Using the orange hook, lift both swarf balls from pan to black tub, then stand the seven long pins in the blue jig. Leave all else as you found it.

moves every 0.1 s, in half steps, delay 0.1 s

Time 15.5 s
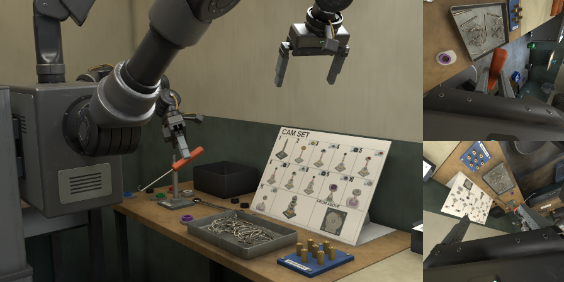C510 R551516514486582555403500474110e501471441 L484575605531571437497435424021e408518682

L560468436509550449500
L560468436509548447500
L558468438509546447500
L560468438509544447500
L560468438509544445500e554492463
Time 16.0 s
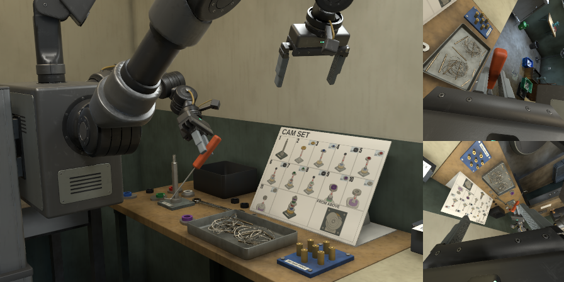C510 R551516514486582555403500474110e501471441 L498567589531563429441454433021e423517674

L560468438509542443500e554492459
L558468438509540443500e552496459
L558468438508540441500e551500457
L558472438508538441500e551498453
L558476438508536441500
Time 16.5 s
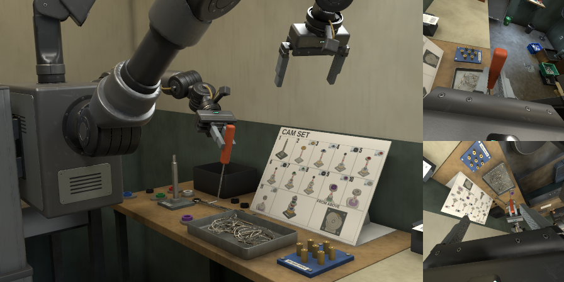C510 R551516514486582555403500474110e501471441 L513559573532553421409495460021e436516663

L558488438508534439500
L553506445508534439500
L536536462509530443500
L517560483507524451500
L504562496504514470500
